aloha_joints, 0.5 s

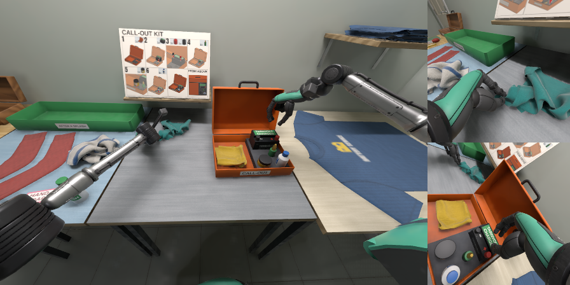R joints 65 77 -44 92 92 -66 -14, 557 -407 979, 1 0 -100, 91 42 1, 22, tips 15 28 124, 24 65 125, 6 65 125, -10 40 66, -21 39 59. L joints 69 13 -66 58 10 -62 109, 752 85 817, 43 -28 -86, -67 -74 -9, 5, tips 15 -37 125, 24 -48 125, 7 -66 126, -10 -40 66, -21 -39 59. Torso joints 220. Base. Head -16 33. Camera 164 -25 1278, 71 -23 -66, -27 -96 4
[1.205, 0.224, -1.149, 1.004, 0.179, -1.082, 1.908, 0.06, 0.015, -0.037, 0.125, 0.024, -0.048, 0.125, 0.007, -0.066, 0.126, -0.010, -0.040, 0.066, -0.021, -0.039, 0.059, 1.131, 1.340, -0.765, 1.608, 1.599, -1.156, -0.250, 0.23, 0.015, 0.028, 0.124, 0.024, 0.065, 0.125, 0.006, 0.065, 0.125, -0.010, 0.040, 0.066, -0.021, 0.039, 0.059, 0.220, 0.000, 0.000, 0.000, -0.280, 0.570]

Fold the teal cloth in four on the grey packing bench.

[1.213, 0.231, -1.136, 1.030, 0.199, -1.110, 1.890, 0.00, 0.015, -0.039, 0.124, 0.024, -0.048, 0.125, 0.006, -0.058, 0.125, -0.010, -0.040, 0.066, -0.021, -0.039, 0.059, 1.139, 1.321, -0.762, 1.611, 1.607, -1.177, -0.206, 0.35, 0.015, 0.021, 0.124, 0.024, 0.073, 0.125, 0.006, 0.073, 0.125, -0.010, 0.040, 0.066, -0.021, 0.039, 0.059, 0.220, 0.000, 0.000, 0.000, -0.279, 0.570]
